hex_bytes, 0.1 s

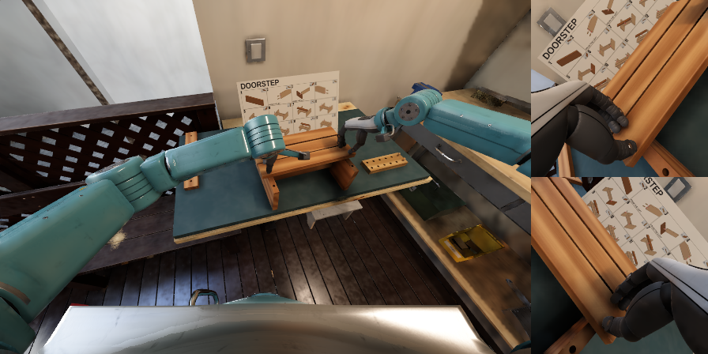R 279 412 459, 0 100 1, -53 -1 85, 21, tips 15 29 124, 21 65 125, 4 65 125. L 10 412 375, 0 100 1, 4 1 -100, 22, tips 15 -28 124, 21 -65 125, 4 -65 125. Base. Head 0 52. Camera 581, 0 78 62, 100 0 0

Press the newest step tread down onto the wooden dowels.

8027FF836800800800C618008008008008008008008008008027FC832800800800C3F800800800800800800800800800800800800800800
